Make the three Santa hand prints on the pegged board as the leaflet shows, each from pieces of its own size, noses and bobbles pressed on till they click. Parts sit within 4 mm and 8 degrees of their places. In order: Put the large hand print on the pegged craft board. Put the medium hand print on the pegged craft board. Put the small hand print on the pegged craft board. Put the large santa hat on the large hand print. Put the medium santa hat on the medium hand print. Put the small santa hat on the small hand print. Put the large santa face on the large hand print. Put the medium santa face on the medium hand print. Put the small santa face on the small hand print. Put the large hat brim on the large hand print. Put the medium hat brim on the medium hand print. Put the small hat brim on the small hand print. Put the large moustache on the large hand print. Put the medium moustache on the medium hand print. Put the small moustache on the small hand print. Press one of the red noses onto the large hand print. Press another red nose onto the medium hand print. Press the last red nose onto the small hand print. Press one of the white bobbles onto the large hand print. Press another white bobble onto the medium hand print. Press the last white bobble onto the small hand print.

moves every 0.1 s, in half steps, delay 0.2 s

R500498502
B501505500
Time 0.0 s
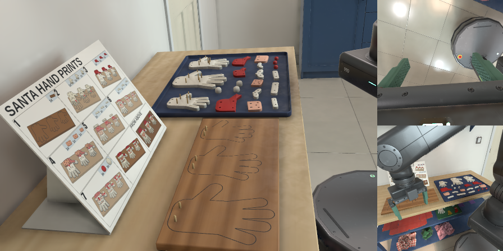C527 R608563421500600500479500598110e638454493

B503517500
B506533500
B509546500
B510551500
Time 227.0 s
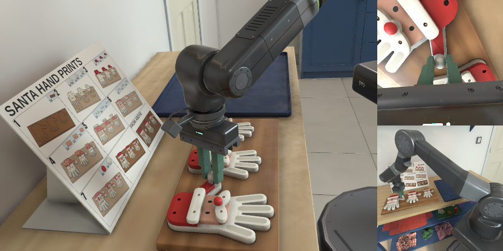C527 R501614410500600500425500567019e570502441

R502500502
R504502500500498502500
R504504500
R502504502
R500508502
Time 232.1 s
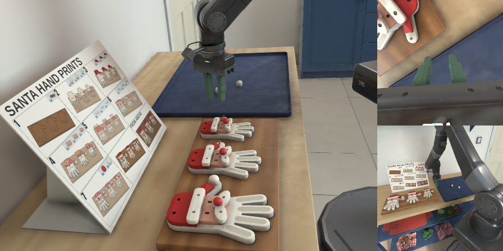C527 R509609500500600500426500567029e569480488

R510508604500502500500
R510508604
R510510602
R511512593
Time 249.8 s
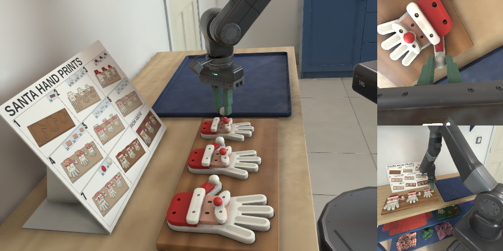C527 R512613482500600500425500567019e570481479

R500512500
R502514500
hold
hold
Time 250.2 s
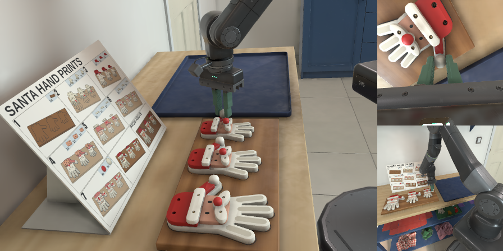C527 R512615482500600500425500567019e569482479

hold
R500510502
R500520502
R500520502
hold
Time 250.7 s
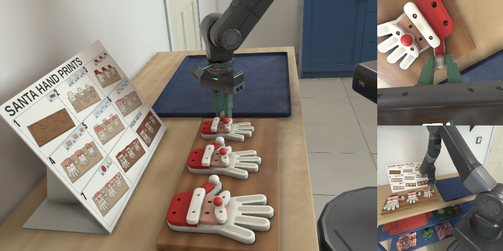C527 R512616482500600500425500567019e568483479

R502508502502502500504
R502496502
R502490502
R502484502
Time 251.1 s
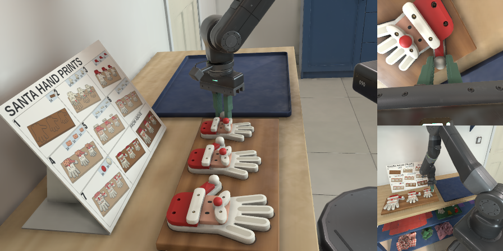C527 R512617482500600500425500567019e567484479

hold
hold
hold
hold
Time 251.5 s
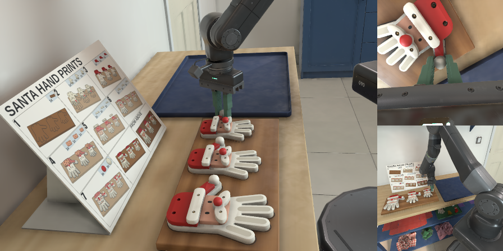C527 R512615482500600500426500567019e568483479

hold
R504500504
R504506504500500500512
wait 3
R504498502
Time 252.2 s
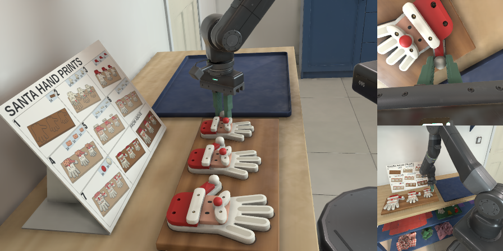C527 R512616482499600500426499567019e568483479

hold
R502496500
R502484500
R502466502
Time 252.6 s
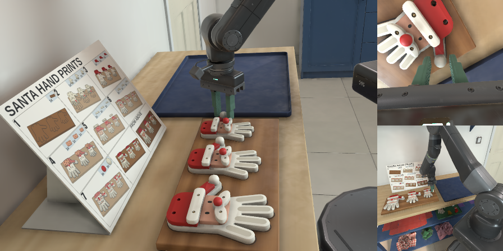C527 R513616482500600500426500567031e568483479

R503444510
R506430519
R515432543
R522444566
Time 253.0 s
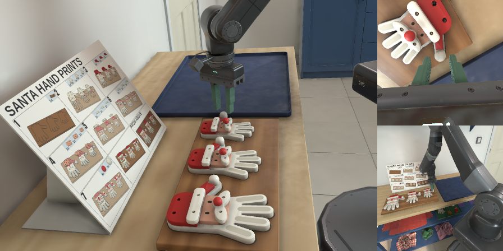C527 R513609483500600500426500567031e572479480

R528458583
R529468591
R531476597
R534480601
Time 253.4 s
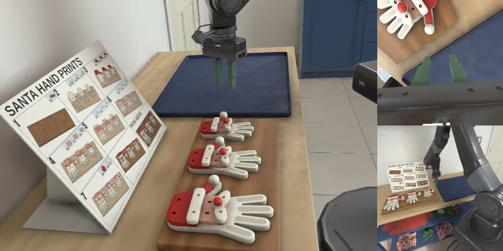C527 R517597496500600500426500567031e580471488

R534480603
R534480601
R534482601
R532482601
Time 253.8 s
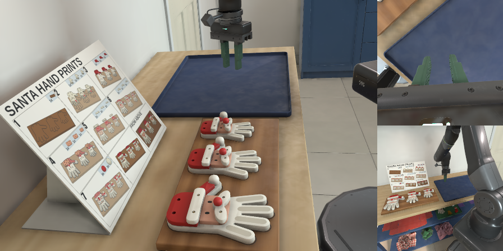C527 R524592518500600500426500567031e585466499

R532480601
R532480601
R531482595
R530484583
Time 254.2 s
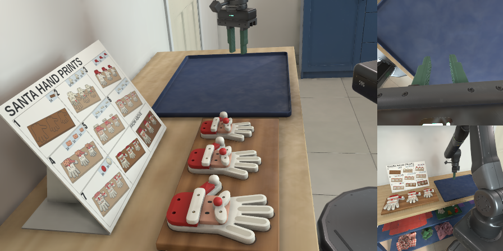C527 R530589537500600500426500567031e589465510

R523486562
R515490541
R506496517
R502498504
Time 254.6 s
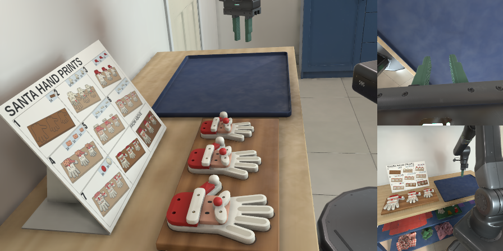C527 R536585558500600500426500567031e593464518

R502498498500500500500
hold
hold
hold
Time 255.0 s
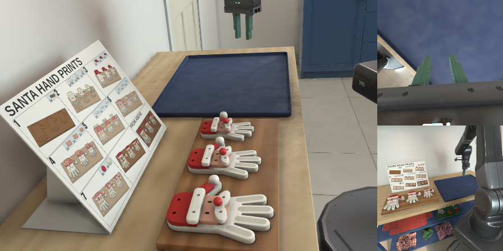C527 R537585560500600500426500567031e593464519

hold
hold
hold
hold
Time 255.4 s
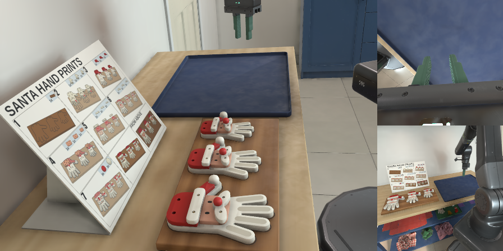C527 R537585560500600500426500567031e593464519

hold
hold
hold
hold
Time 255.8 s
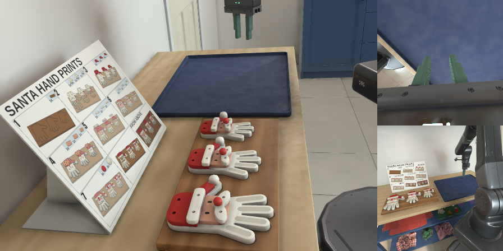C527 R537585560500600500426500567031e593464519

done
